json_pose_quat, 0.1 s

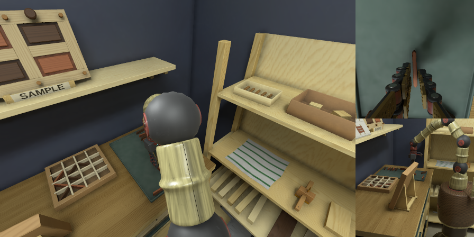R 393 -342 62, 0 0 -100, -28 -96 0, 13. Base. Camera 17 111 771, 39 -71 -59, -88 -48 0
{"arm": {"position": [0.393, -0.342, 0.062], "rotation": [0.002, -0.990, 0.140, 0.002], "gripper": 0.013}, "base": [0.000, 0.000, 0.000]}

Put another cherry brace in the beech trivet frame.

{"arm": {"position": [0.393, -0.342, 0.059], "gripper": 0.020}}
